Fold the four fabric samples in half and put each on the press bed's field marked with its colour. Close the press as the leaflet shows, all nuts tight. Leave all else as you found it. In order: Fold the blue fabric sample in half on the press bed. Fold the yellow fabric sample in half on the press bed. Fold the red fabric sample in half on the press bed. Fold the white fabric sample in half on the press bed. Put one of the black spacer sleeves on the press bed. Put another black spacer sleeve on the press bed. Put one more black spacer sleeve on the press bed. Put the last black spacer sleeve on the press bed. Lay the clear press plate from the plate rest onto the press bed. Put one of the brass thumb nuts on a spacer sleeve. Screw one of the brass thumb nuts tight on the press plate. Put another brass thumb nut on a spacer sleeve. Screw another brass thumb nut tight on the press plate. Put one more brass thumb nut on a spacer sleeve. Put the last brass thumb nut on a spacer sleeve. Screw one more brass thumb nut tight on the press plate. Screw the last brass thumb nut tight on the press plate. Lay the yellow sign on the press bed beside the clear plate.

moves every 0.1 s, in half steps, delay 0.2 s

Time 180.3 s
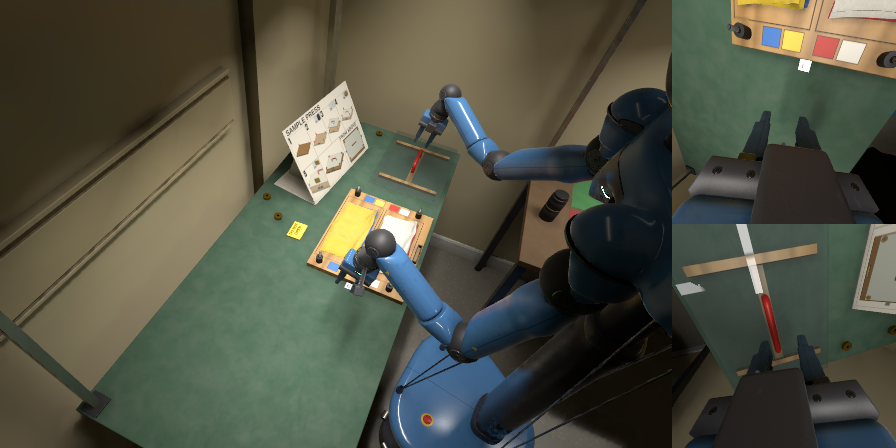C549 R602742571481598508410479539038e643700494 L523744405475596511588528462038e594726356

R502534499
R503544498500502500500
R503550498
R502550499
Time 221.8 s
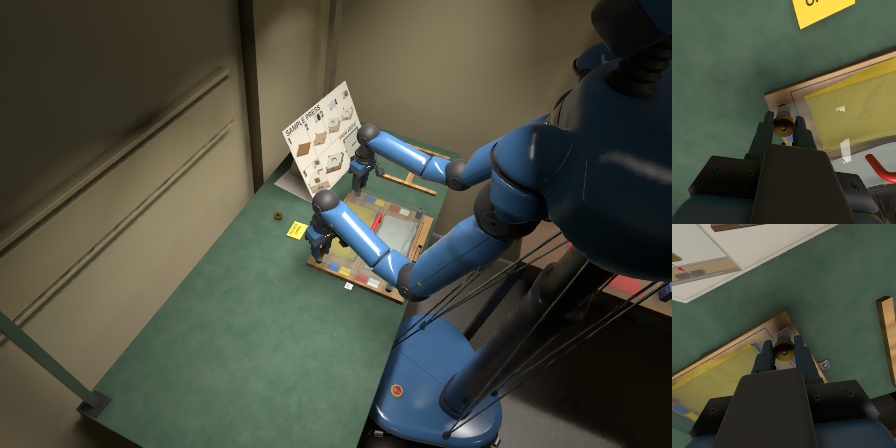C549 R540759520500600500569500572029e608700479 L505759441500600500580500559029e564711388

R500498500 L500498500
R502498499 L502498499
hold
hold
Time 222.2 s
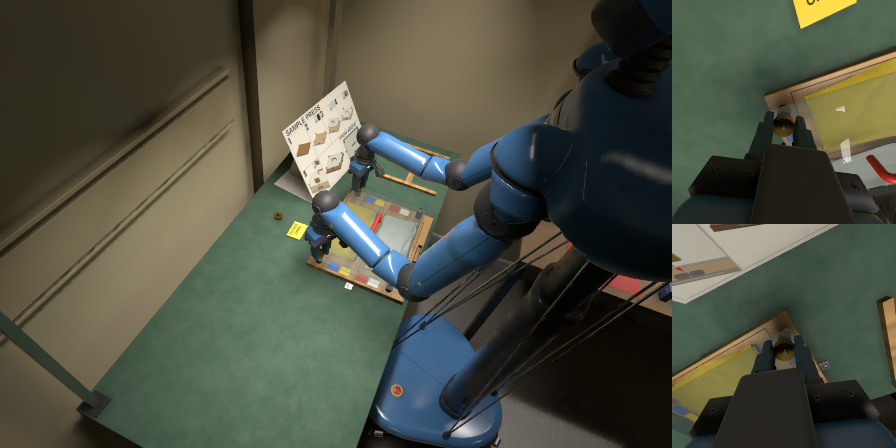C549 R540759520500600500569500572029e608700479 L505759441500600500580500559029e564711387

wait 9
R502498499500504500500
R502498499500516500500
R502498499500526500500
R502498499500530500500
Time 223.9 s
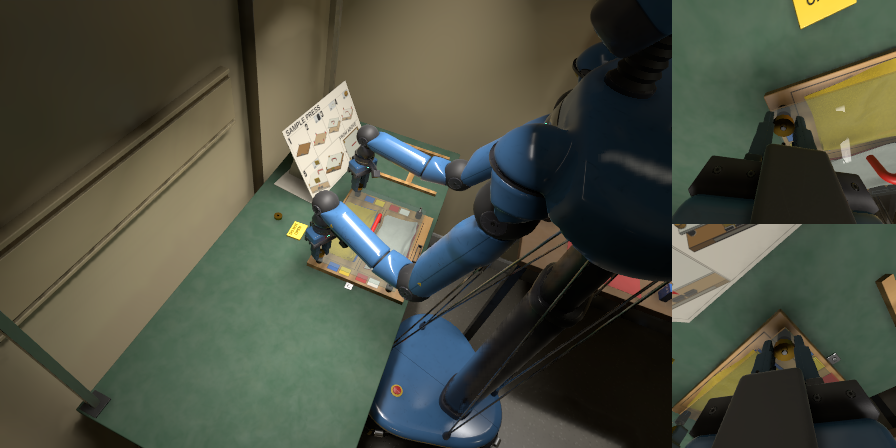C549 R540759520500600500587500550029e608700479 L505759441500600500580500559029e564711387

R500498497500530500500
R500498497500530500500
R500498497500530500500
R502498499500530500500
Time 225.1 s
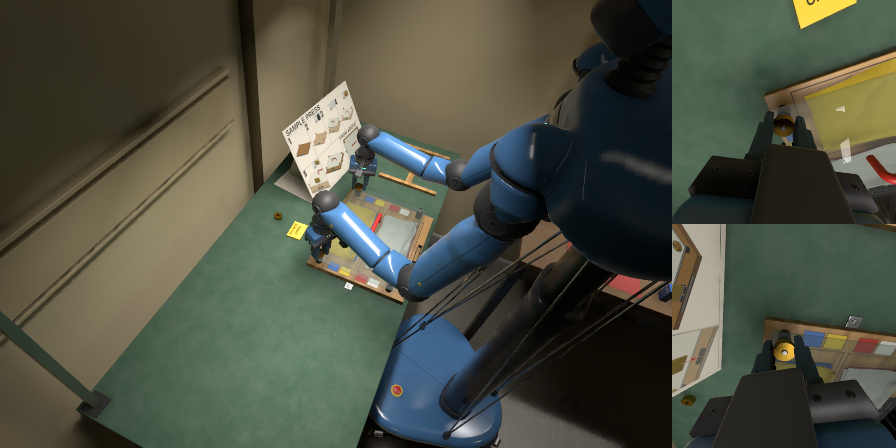C549 R540759520500600500599500486029e609700479 L505759441500600500580500559029e564711387

hold
hold
R502498499500510500500
R502498499500536500500
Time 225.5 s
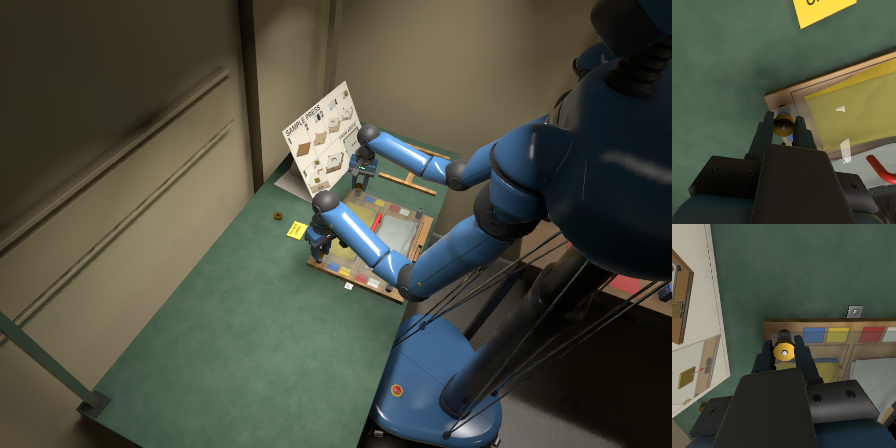C549 R540759520500600500597500477029e609700479 L505759441500600500580500559029e564711387

R502498499500558500500
R502498499500568500500
R502498499500570500500
R502498499500568500500
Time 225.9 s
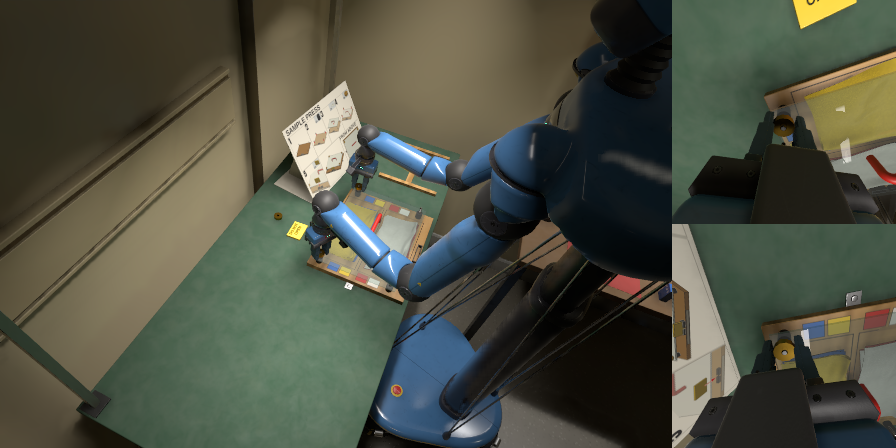C549 R540759520500600500581500442029e609700479 L505759441500600500580500559029e564711387

R502498499500568500500
R502498499500570500500
R502498499500568500500
R500498497500568500500
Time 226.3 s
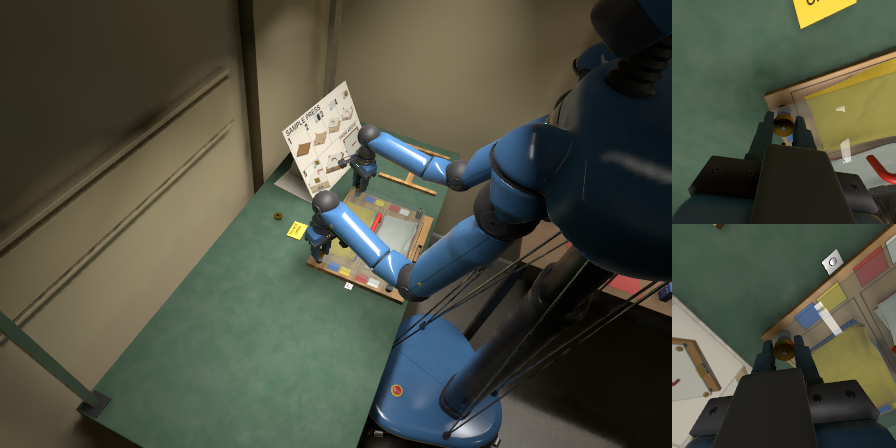C549 R540759520500600500547500412029e609701479 L505759441500600500580500559029e564711387

R500498497500568500500
R502498499500548500500
R502498499500520500500
hold
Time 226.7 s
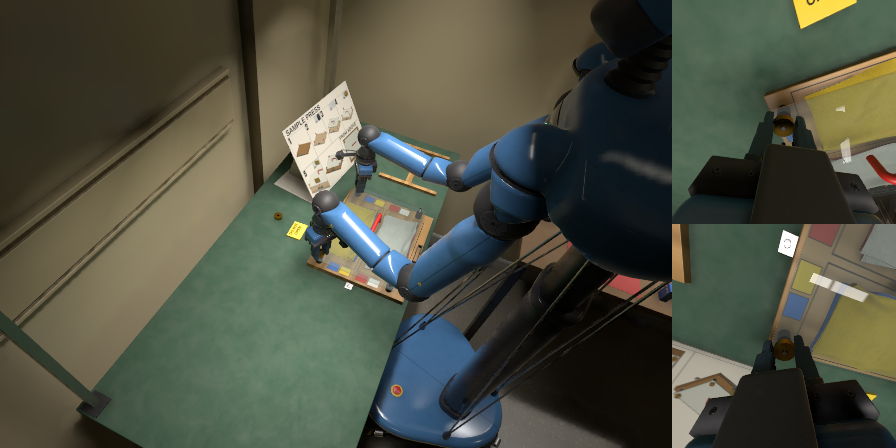C549 R540759520500600500498500400029e609701479 L505759441500600500580500559029e564711387

hold
R502498499500500500516
hold
hold
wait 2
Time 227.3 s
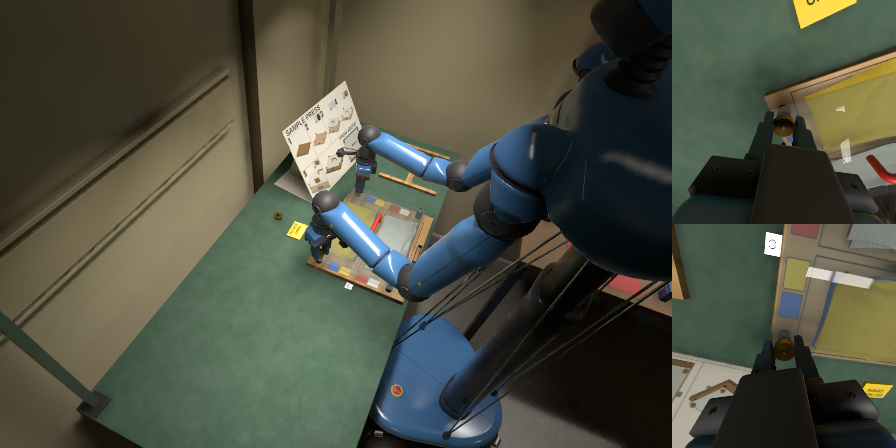C549 R540760520500600500494500400029e609701479 L505759441500600500580500559029e564711387

hold
hold
hold
R500500500500486500500
R500500500500446500500
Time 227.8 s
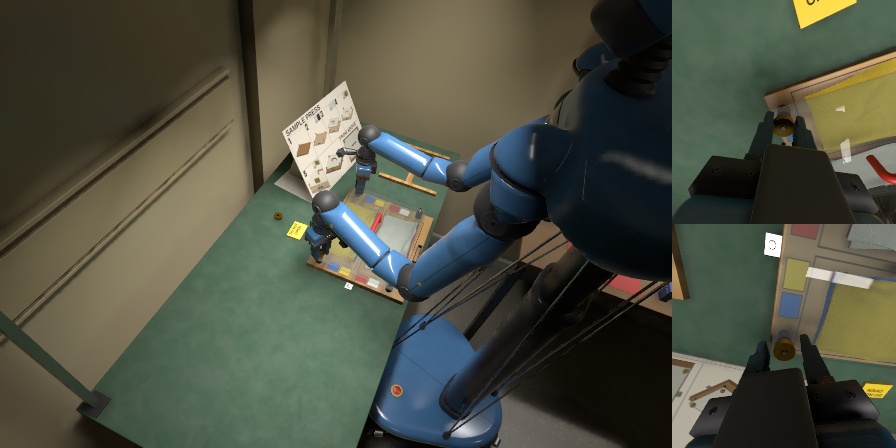C549 R540759520500600500494500400045e609701479 L505759441500600500580500559029e564711387

R500498500500410500500
R499498498500396500500
R499498498500394500500
R500498500500394500500
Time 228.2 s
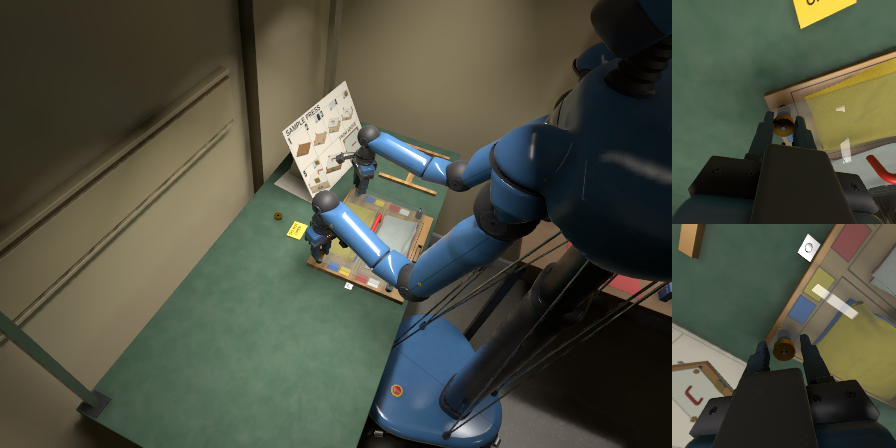C549 R540760520500600500550500413045e609700479 L505759441500600500580500559029e564711387

R500498500500394500500
R502498499498394501500
R502500499498394501500
R502500499500394500500
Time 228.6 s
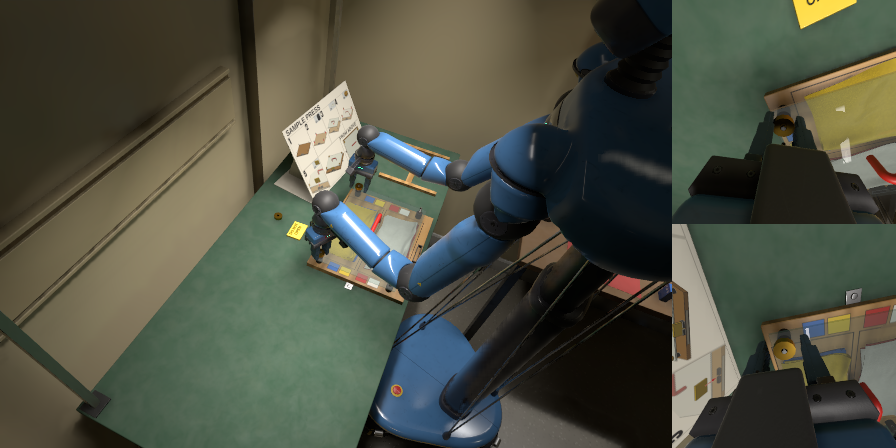C549 R540759520500600499597500477045e609700479 L505759441500600500580500559029e564711387

R500498500500394500500
R500498500500394500500
R500500500500394500500
R502500499500394500500
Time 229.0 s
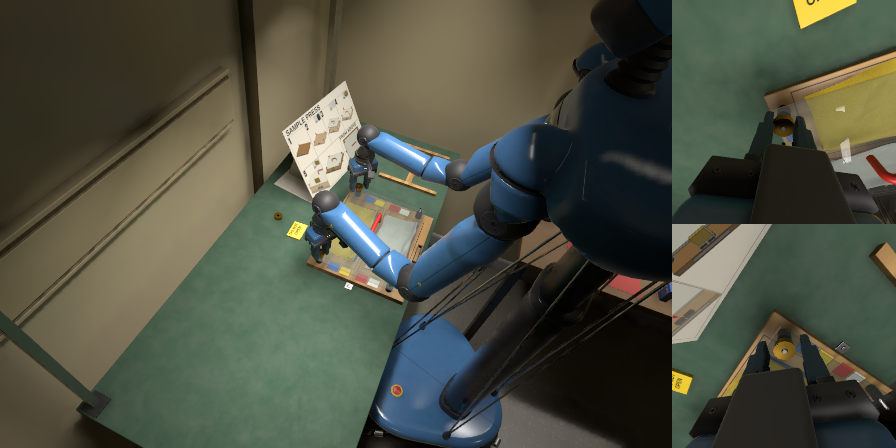C549 R540759520500600499583500555045e608700479 L505759441500600500580500559029e564711387

R503498500500396500500
R503498500500398500500
R502498499500430500500
R502500499500472500500
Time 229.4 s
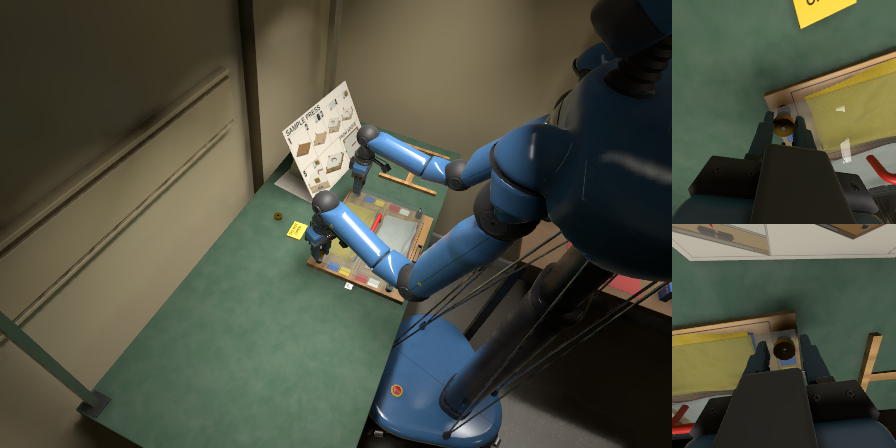C549 R540759520501600499518500598045e608700479 L505759441500600500580500559029e564711387

hold
hold
hold
R500498500500502500493
hold
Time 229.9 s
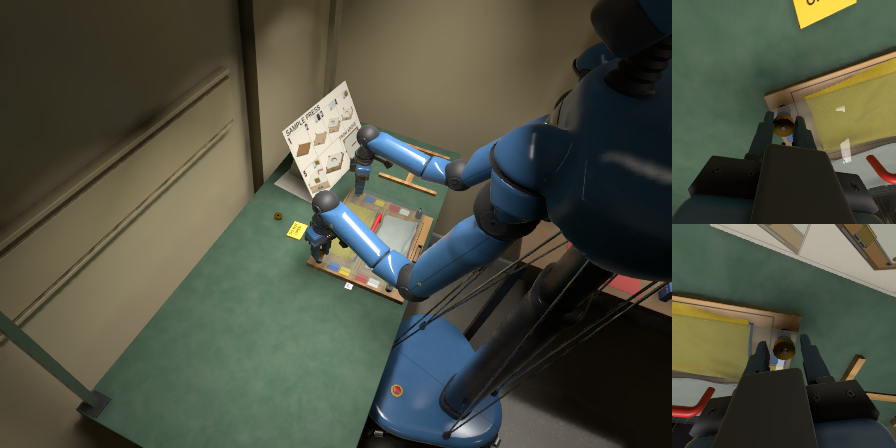C549 R540760520501600500506500600045e608700479 L505759441500600500580500559029e564711387

hold
hold
R502498499501500502493
hold
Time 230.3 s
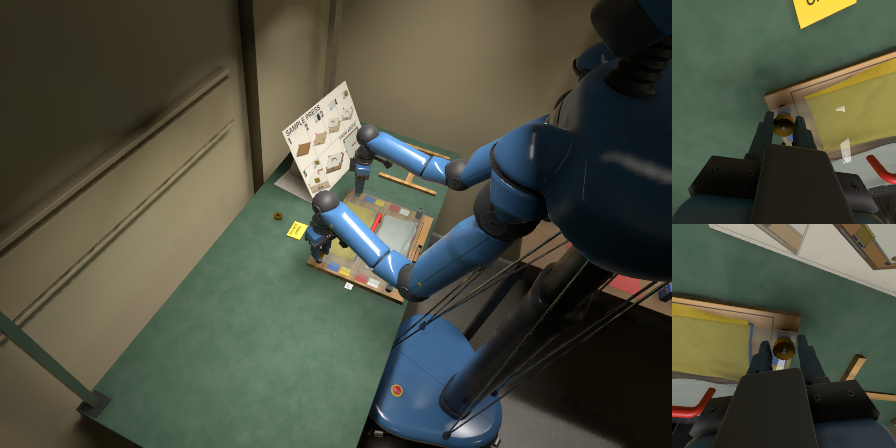C549 R540759520501600499507500600038e608700479 L505759441500600500580500559029e564711387

R502500499500500500493
hold
hold
hold
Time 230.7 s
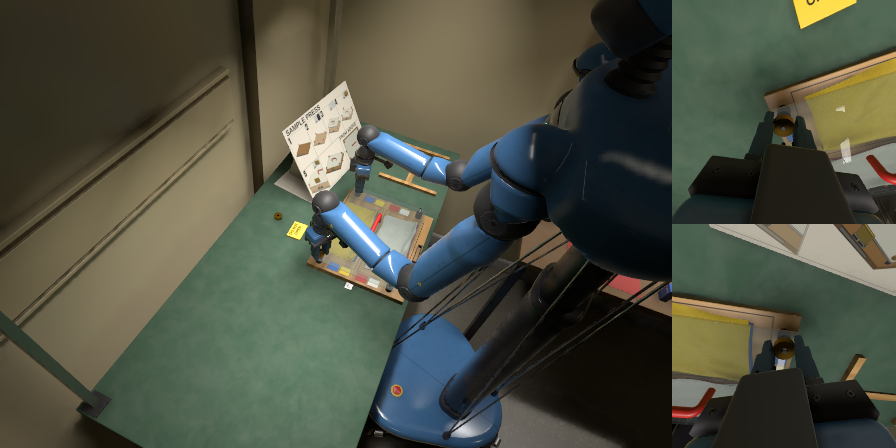C549 R540759520501600500507500600029e609700479 L505759441500600500580500559029e564711387

R500498500500500500493
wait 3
R500498500500512500500
R500500500500542500500
R499500498500568500500
R500500497500576500500
R502498499500578500500
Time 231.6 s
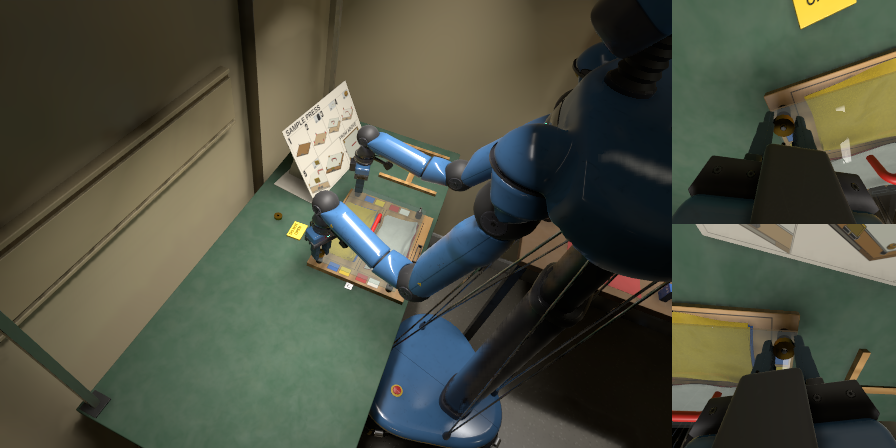C549 R540759520501600500528500596029e608700479 L505759441499600500580500559029e564711387

R502498499500578500500
R502498499500578500500
R500498497500578500500
R500498497500578500500
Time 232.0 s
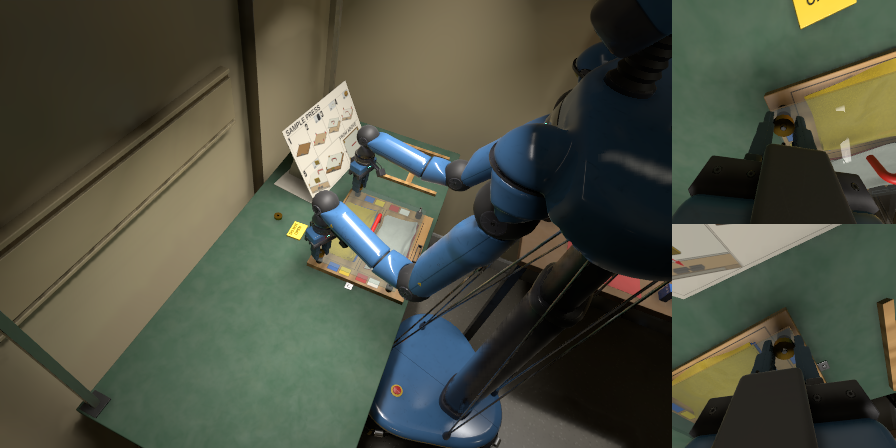C549 R540759520501600500577500564029e609700479 L505759441500600500580500559029e564711387

R502498499500578500500
R500498500500578500500
R500498500500578500500
R500498500500578500500
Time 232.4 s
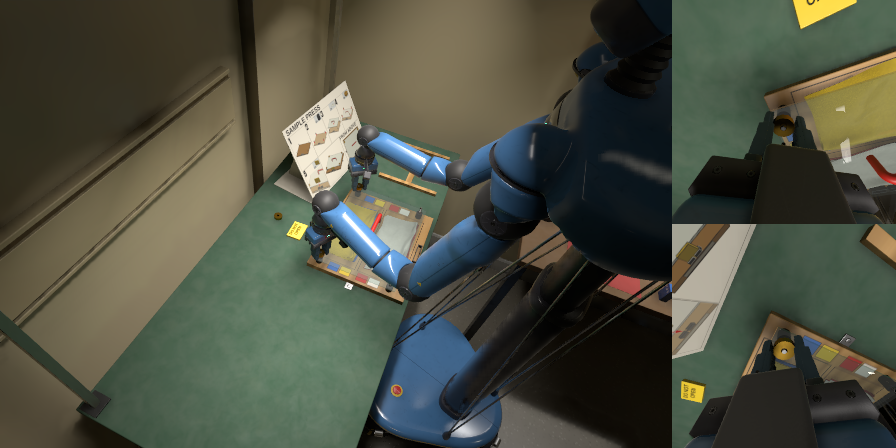C549 R540760520500600499600500501029e609700479 L505759441500600500580500559029e564711387

R500498500500576500500
R500498500500576500500
R500498500500578500500
R500498500500578500500
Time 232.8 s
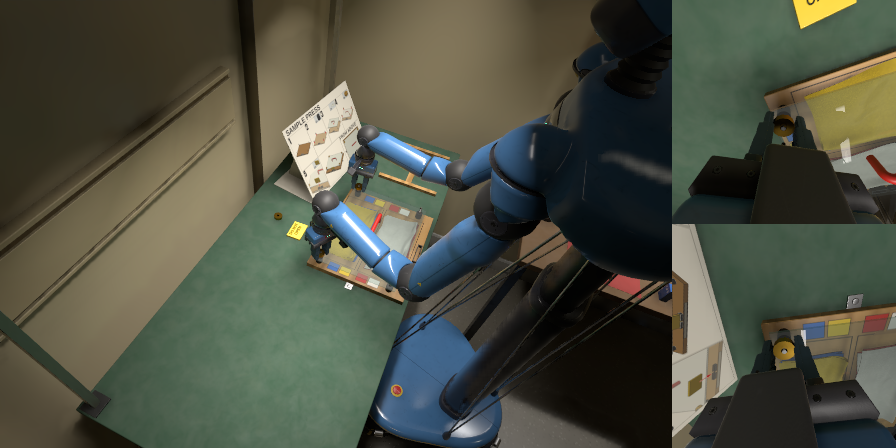C549 R540760520500600499588500452029e609700479 L505759441500600500580500559029e564711387

R502498499500578500500
R502498499500578500500
R502498499500578500500
R502498499500578500500
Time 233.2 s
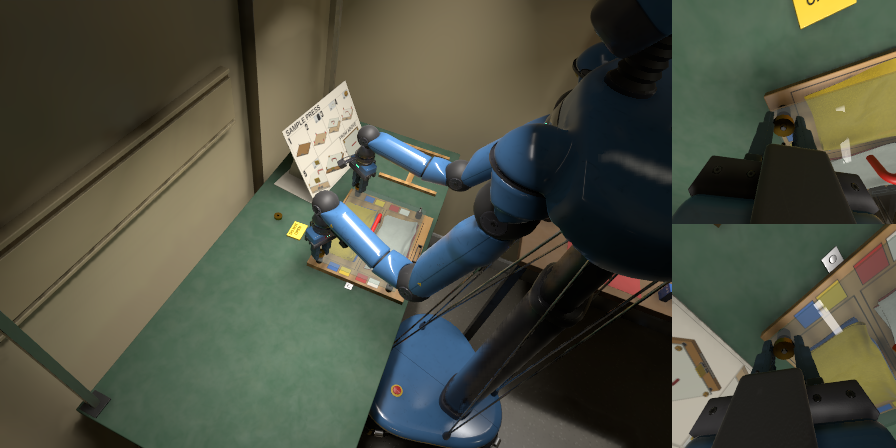C549 R540760520499600500538500407029e609700479 L505759441500600500580500559029e564711387

R502498499500564500500
R502498499500534500500
hold
hold
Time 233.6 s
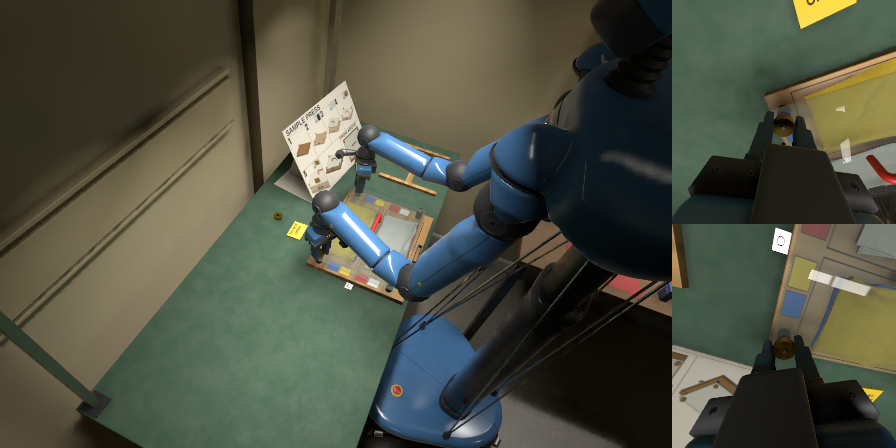C549 R540760520499600500494500400029e609701479 L505759441500600500580500559029e564711387

R502498499500500500516
hold
hold
hold
hold
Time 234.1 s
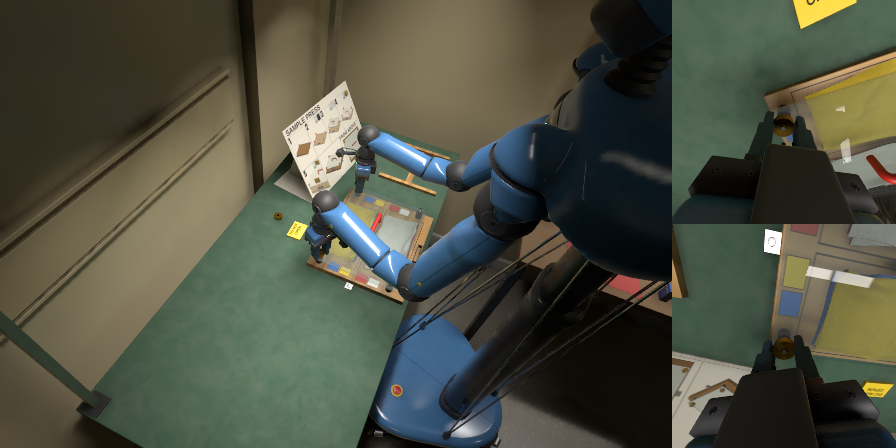C549 R540760520499600500494500400037e609701479 L505759441500600500580500559029e564711387

hold
hold
R500500500500484500500
R500500500500442500500
R500498500500406500500
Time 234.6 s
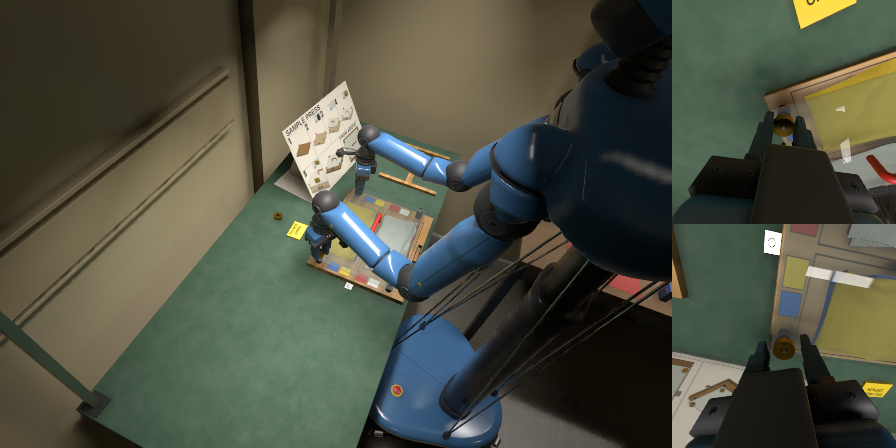C549 R540760520499600500495500400045e609701479 L505759441500600500580500559029e564711387

R502498499500396500500
R502498499500394500500
R503498500500394500500
R503498500500394500500
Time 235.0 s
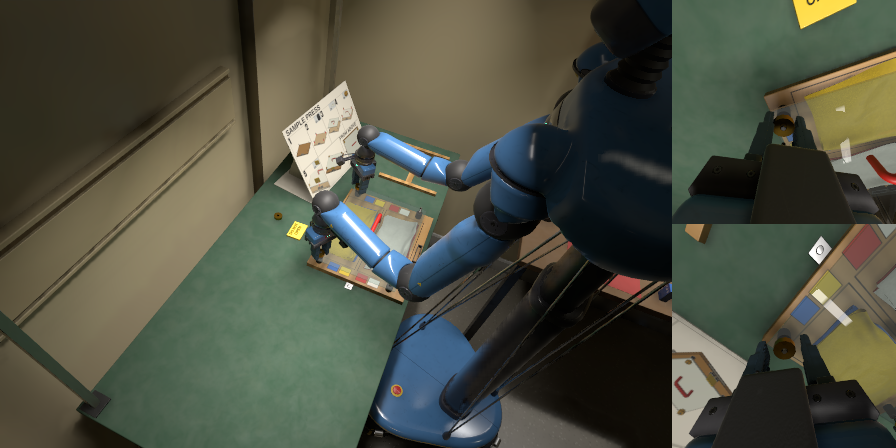C549 R540760520500600500560500420045e609700479 L505759441500600500580500559029e564711387

R502500499500394500500
R500500500500394500500
R500498500500394500500
R502498499500394500500
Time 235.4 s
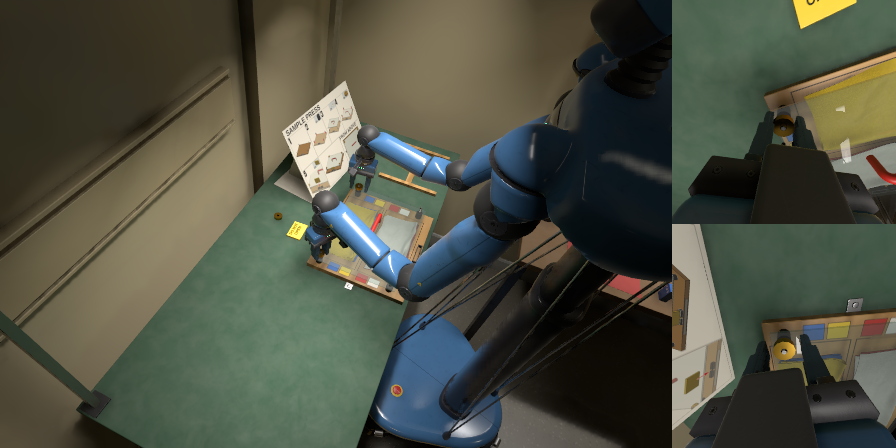C549 R540760520500600499600500499045e609700479 L505759441500600500580500559029e564711387

R502500499500394500500
R502500499499394498500
R502498499500394500500
R502498499500392500500
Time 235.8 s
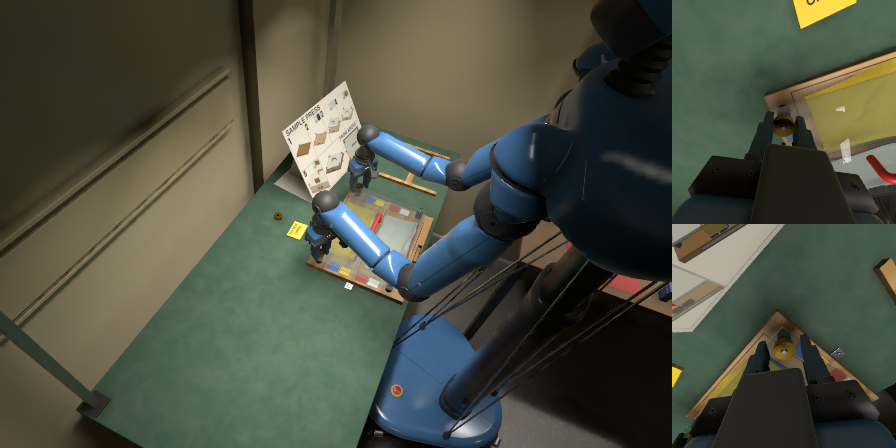C549 R540760520501600499576500565045e608700479 L505759441500600500580500559029e564711387

R503500500500398500500
R500498500500436500500
R500498500500478500500
R500498500500496500500
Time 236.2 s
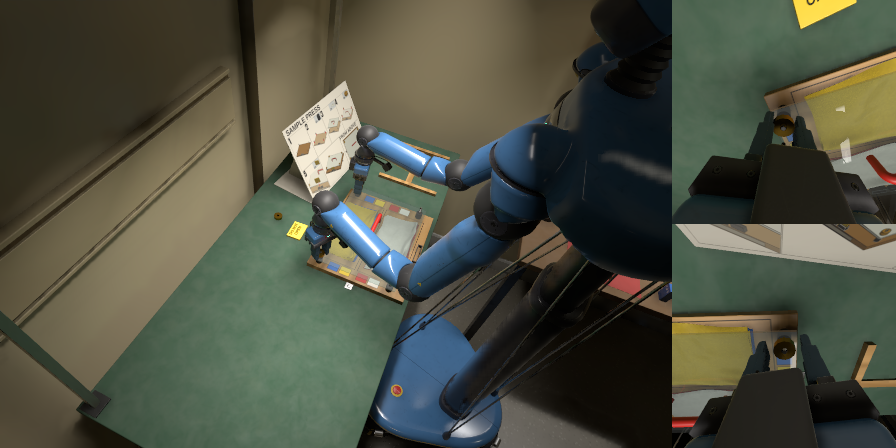C549 R540760520501600500511500599045e608700479 L505759441500600500580500559029e564711387

R502500499
hold
hold
hold
R502498499500500500493
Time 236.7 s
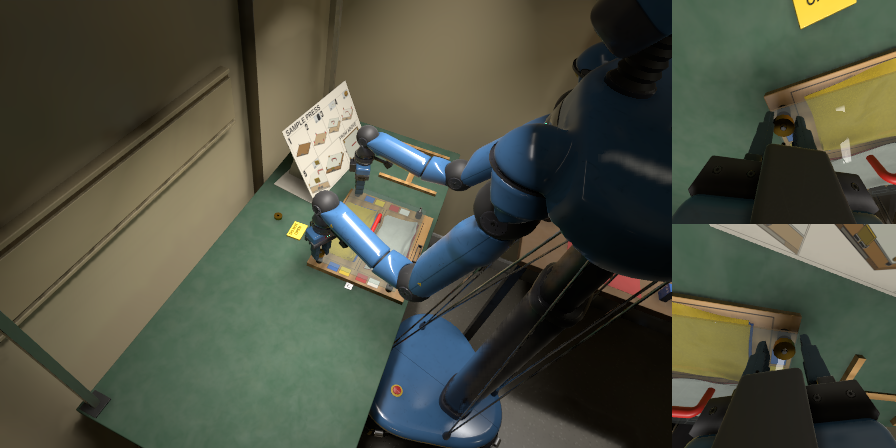C549 R540760520501600500506500600045e608700479 L505759441500600500580500559029e564711387

hold
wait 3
R500500500500500500493
hold
R500498500500500500493
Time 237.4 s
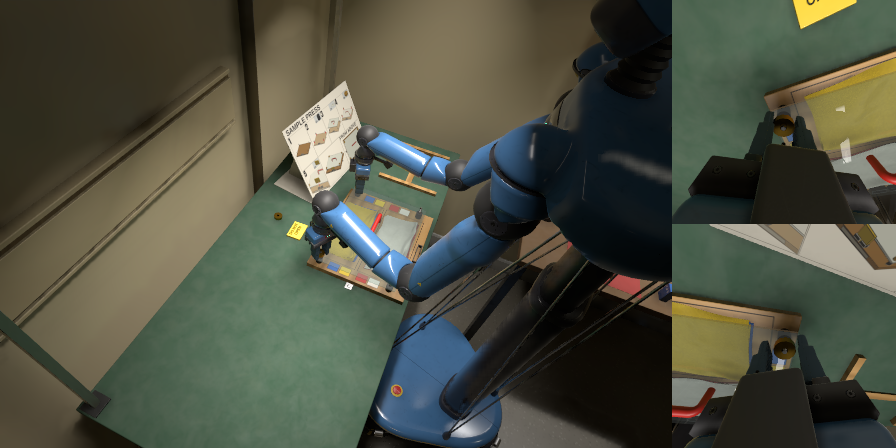C549 R540760520501600500506500600032e608700479 L505759441500600500580500559029e564711387

hold
hold
hold
R502498499500500500493
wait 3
R502498499500516500500
R502498499500546500500
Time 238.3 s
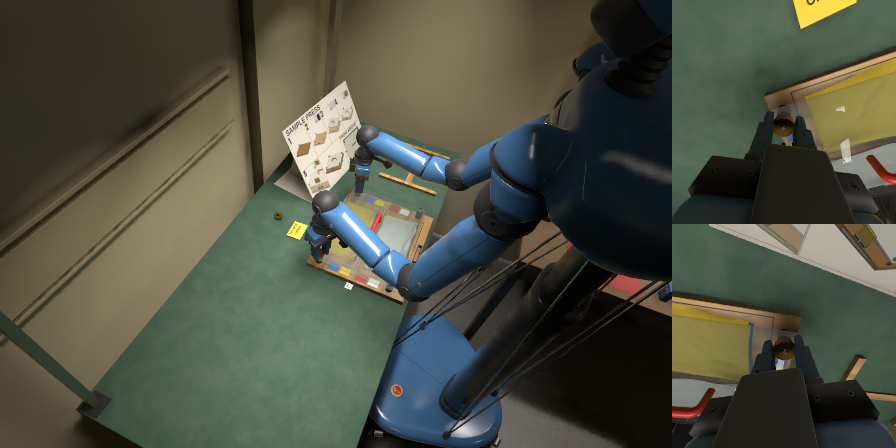C549 R540760520501600500506500600029e608700479 L505759441500600500580500559029e564711387

R502498499500570500500
R502498499500578500500
R502498499500576500500
R502498499500576500500
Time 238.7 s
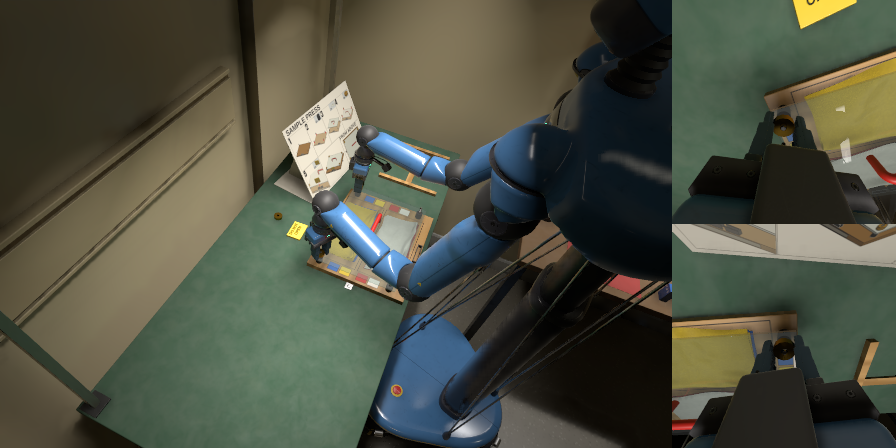C549 R540760520501600499544500590029e608700479 L505759441500600500580500559029e564711387

R502498499500578500500
R502498499500578500500
R502498499500578500500
R502498499500578500500
